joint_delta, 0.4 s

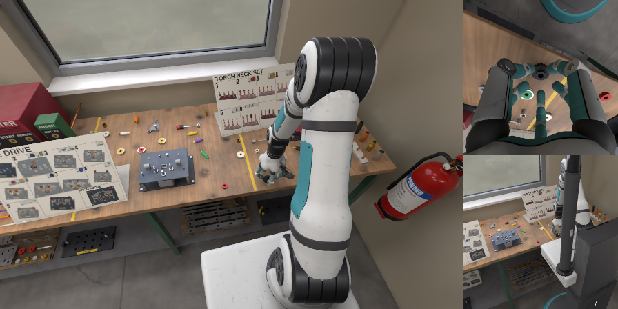R joints 14 33 124 0 23 -71, 467 -103 896, 0 0 -100, 55 83 0, 46, tips 0 -31 147, 29 -10 147, 18 25 146, -18 25 146, -29 -10 147. Torso joints 763. Base. Camera 15 169 1702, 59 -14 -80, -23 -97 0

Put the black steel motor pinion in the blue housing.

R500546490498462561501i500500500m500500500r500500500l500500500
